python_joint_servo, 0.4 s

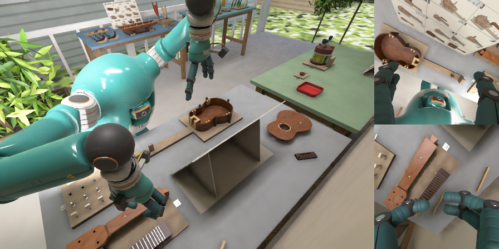R joints 111 96 -58 99 107 -107 18, 474 -381 201, 0 1 -100, 96 28 0, 21, tips 0 -20 129, 12 18 130, -12 18 130. L joints 156 44 -83 79 -52 104 -17, 440 -1 333, 0 0 -100, 0 -100 0, 126, tips 0 75 145, 12 -74 147, -12 -74 147. Torso joints 363. Base. Camera 670 -481 646, -37 63 -68, 87 48 -3
right.servo_j([1.929, 1.668, -1.011, 1.733, 1.869, -1.867, 0.319])
right.gripper.move(0.021)
right.move_thumb(0.000, -0.020, 0.129)
right.move_index(0.012, 0.018, 0.130)
right.move_middle(-0.012, 0.018, 0.130)
left.servo_j([2.728, 0.771, -1.453, 1.384, -0.905, 1.810, -0.298])
left.gripper.move(0.126)
left.move_thumb(0.000, 0.075, 0.145)
left.move_index(0.012, -0.074, 0.147)
left.move_middle(-0.012, -0.074, 0.147)
torso.move(0.363)
base.move(0.000, 0.000, 0.000)

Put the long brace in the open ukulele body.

right.servo_j([1.934, 1.657, -0.978, 1.672, 1.858, -1.919, 0.028])
